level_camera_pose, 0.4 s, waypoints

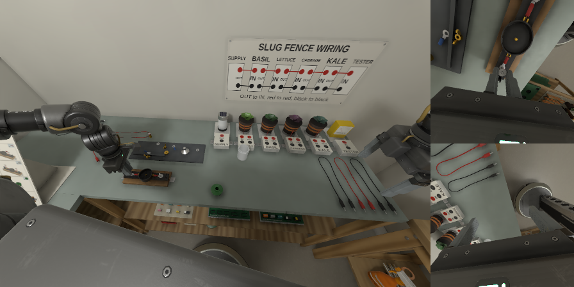R 436 343 202, 0 100 0, -18 0 -98, 110. L -383 552 330, 0 100 0, 10 0 -100, 16. Base. Camera 614, 0 75 66, 100 0 0
R609586300500600500482500402110 L404638332500600500510500400016 B500500500

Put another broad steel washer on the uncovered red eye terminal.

L404641332500600500510500400013
